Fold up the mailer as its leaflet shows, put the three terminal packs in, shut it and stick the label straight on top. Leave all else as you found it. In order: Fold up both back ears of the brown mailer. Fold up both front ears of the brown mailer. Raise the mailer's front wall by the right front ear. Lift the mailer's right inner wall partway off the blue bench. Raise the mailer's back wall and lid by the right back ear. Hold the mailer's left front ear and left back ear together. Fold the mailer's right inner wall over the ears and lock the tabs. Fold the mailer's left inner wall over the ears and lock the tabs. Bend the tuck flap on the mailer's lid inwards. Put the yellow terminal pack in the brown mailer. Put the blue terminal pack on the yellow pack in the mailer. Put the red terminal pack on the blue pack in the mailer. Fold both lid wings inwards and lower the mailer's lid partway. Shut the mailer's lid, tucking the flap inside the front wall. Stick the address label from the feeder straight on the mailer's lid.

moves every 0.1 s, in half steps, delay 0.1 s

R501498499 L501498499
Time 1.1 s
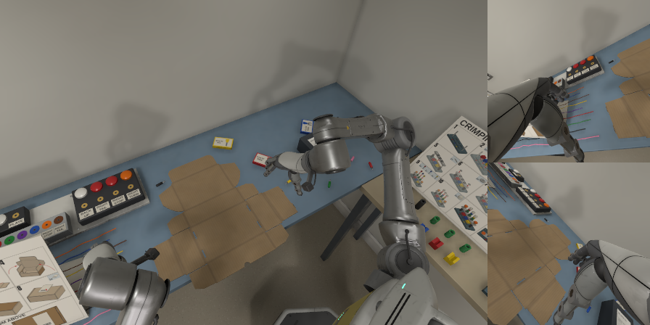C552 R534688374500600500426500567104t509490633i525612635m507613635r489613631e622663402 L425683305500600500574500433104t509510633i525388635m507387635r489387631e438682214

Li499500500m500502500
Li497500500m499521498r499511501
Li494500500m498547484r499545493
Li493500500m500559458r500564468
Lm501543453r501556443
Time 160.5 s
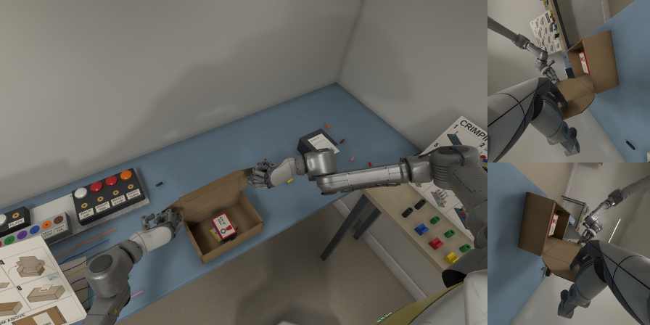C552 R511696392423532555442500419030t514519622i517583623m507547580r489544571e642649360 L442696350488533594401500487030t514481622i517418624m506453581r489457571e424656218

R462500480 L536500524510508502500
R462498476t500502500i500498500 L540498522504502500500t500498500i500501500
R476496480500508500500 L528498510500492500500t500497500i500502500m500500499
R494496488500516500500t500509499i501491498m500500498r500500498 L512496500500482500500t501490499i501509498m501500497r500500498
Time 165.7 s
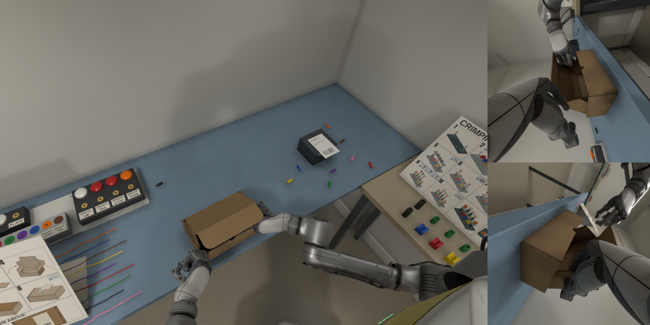C552 R509711365449520584414500448000t518542622i520555621m507549568r489547561e632696297 L460704319448547571430524433015t516472622i518427623m507453579r489456571e464682181

Rt501521490 L484418510490474450500
Rt501521490 L494416516490474450500
Rt501521490 L498420520490474450500
Rt501521490 L508434526490474450500
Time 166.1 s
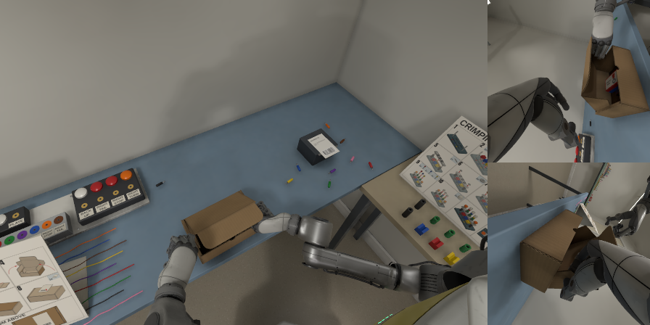C552 R509711365449520584414500448000t518542622i520555621m507549568r489547561e632696297 L457688321458570558456540420015t516472622i518427623m507453580r489456571e450676187

Rt501521491 L518450532490474450500
Rt501521491 L528468540490474450500
Rt501521491 L538480546490474450500
Rt501520490 L548494552488474450500
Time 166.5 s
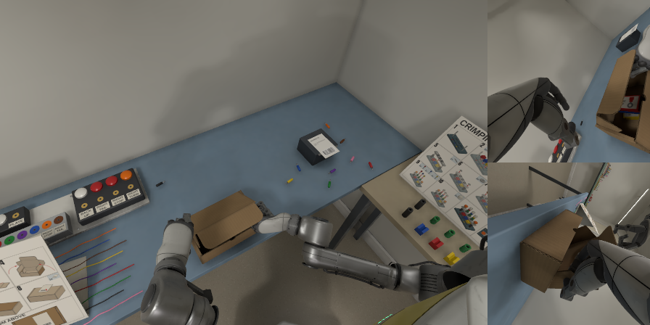C552 R509711365450520584414500448000t518542622i520556621m507548568r489547561e632696297 L460680327475585547484544412015t516472622i518427623m507453580r489456571e448679202

Rt501520490 L554504554488474450500
Rt501520490 L556510556490474450500
Rt501520490 L556512556490474450500
Rt501520490 L556512556490474450500
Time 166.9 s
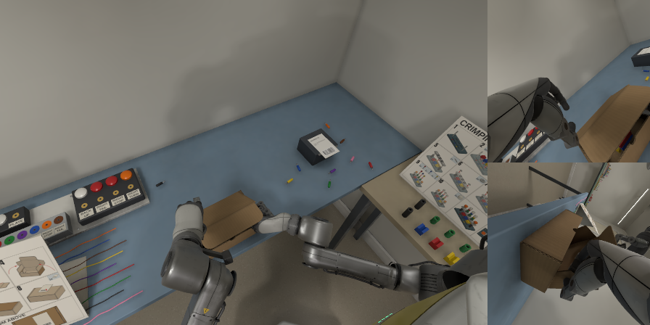C552 R509711365450520584414500448000t518542622i520556621m507548568r489547561e632696297 L474682339504593536521534408015t516472622i518427623m507453580r489456571e459689222

Rt501520490 L554512554490476450500
Rt501520490i504484489 L552510552492476452500e556510562
Rt501520490 L546510546492478458500e528500548
Rt501520490 L530506528494486472500e510496530
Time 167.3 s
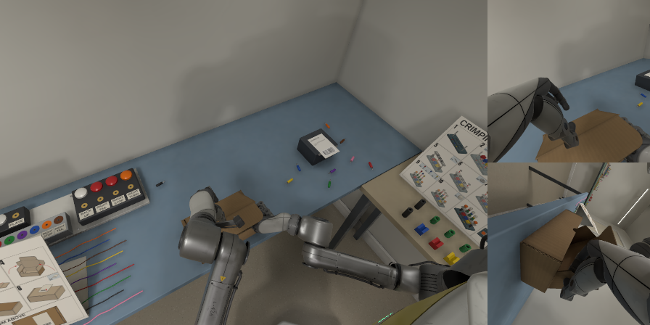C552 R509711365449520584414500448000t518542622i520556621m507548568r489547561e632696297 L486684351531589532546515413015t516472622i518427623m507453580r489456571e473693238

Rt501520490 L516502512498492486500e506500516
Rt501520490 L506500502e506502506
Rt501520490
Rt501520490
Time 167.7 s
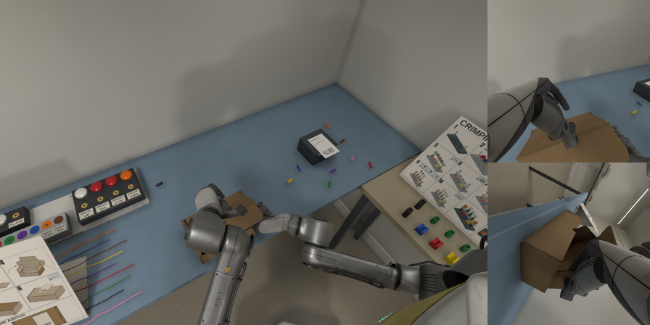C552 R509711365449520584414500448000t518542622i520556621m507548568r489547561e632696297 L489685354538587532552509415015t516472622i518427623m507453580r489456571e475693242

Rt501520490
Rt501520490
Rt501520490
Rt501520491 Lt500500501i500498502m500500501
Rt501520491 Lt498506507i500490509m499499513r500501506
Rt500520491 Lt496520512i502475512m498488535r499500526
Rt500520491 Lt494532511i505467509m499456551r498471554
Rt500520491 Lt495530504i506475503m500443542r498442554
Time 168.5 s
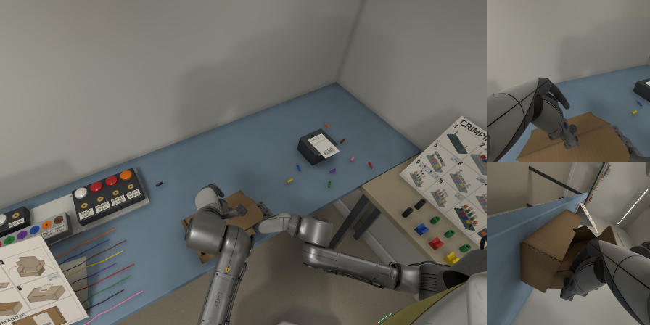C552 R509711365449520584414500448000t518542622i520556621m507548568r489547561e632696297 L489685354538587532552509415028t514478629i518416632m506453594r489458579e475693242

Rt500520491 Lt497519499i505488500m501452520r501440534
Rt500520491 Lt499510498i503494499m501474503r501460508
Rt500520491 Lm501486499r501481498
Rt500520491 Lr500488498
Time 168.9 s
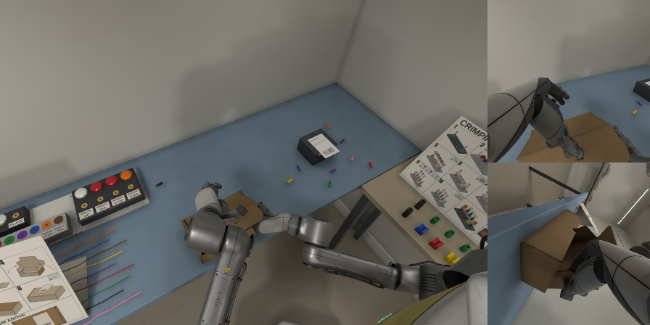C552 R509711365449520584414500448000t518542622i520556621m507548568r489547561e632696297 L489685354538587532552509415099t509508633i524390635m506395635r489398633e475693242

Rt500520490
Rt500520490 Lt501496501i500502501m500504501r500503500
Rt500520490 L502504496t501493501i500505501m500506501r500505500
Rt500520491 L502508494m500506500r500505500
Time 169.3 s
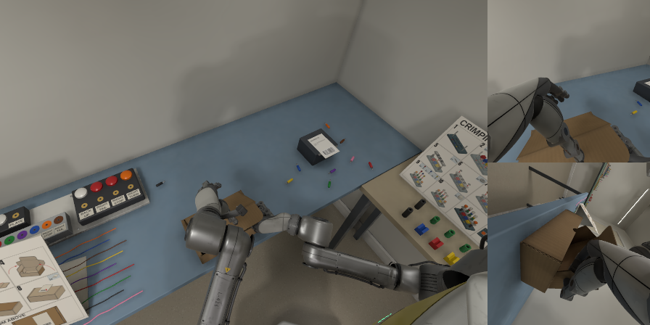C552 R509711365449520584414500448000t518542622i520556621m507548568r489547561e632696297 L489685354538587532552509415104t509510633i525388635m507388635r488388631e475693242

Rt500520491 L502512492t501496500i500505500m500504500r500505500
Rt500520491 L502512492t501497500i500504500m500504500
Rt500520490 L504512492
Rt500514494i503488492 L504512492t500497500i500501500m500501500
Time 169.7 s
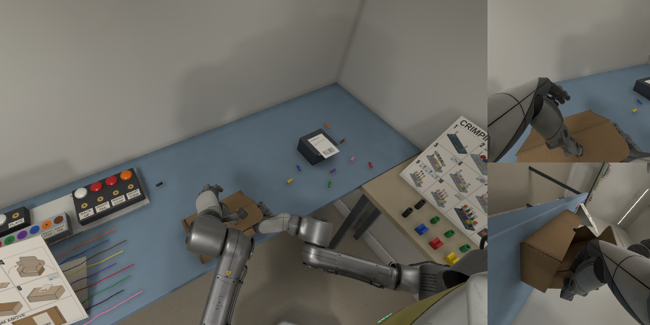C552 R509711365449520584414500448000t518542622i520556621m507548568r489547561e632696297 L490687353538587532552509415092t510503634i525394636m507394635r489395631e476694240

R502500498t500504498i501496498 L504514492t500486501i500507501m500504500
Rt500499500i500501500 L502512492t500498500i500502500m500503500r500502500
R502500496 L502506494t500497500i500504500m500506500r500506500
R504498492t500499500i500501500 L502504494t500499499i500505499m500505500r500505500
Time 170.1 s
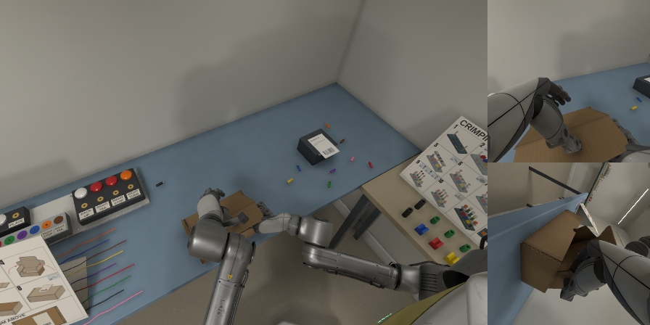C552 R509711365449520584414500448000t518541622i520556621m507548568r489547561e632696297 L490690351538587532552509415080t511495635i525400636m507399636r489397631e477695237

R514498480t500499500i500501500 L504502494i500508499r500505500
R524496466t499497500i499503500 L504502492502500500500t500497500i500502500m500505500r500505500
R528496458t499493500i499508501m500498503r500498503 Lt501495500i500503500m500504500r500505500
R532496458498500500500t500499500i499503501m500499505r500498505 L504500492t500491500i500504500
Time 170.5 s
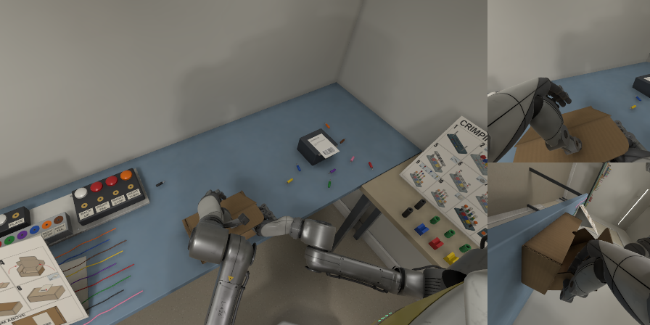C552 R511712363450520584414500449000t518539623i520558621m507548568r489547561e635695293 L491691351538587532552508415075t511496634i524406635m506403636r489402631e478695236

R548494468492500496500t499497499i499505501m500499505r500498505 L504500494502502502500t501481499i500512499m500504499
R564488486486500492500t499496500i499507501m500500507r500499506 L504500494t502470496i499517499m500509499
R576480521474500486500t499491500i499510501r500499505 L504500496t499505500i500497500m500499500
R572474556464500482500t498489500i498512501m500500505r500499504 L504500496t499508501i501497501m500500501r500502500
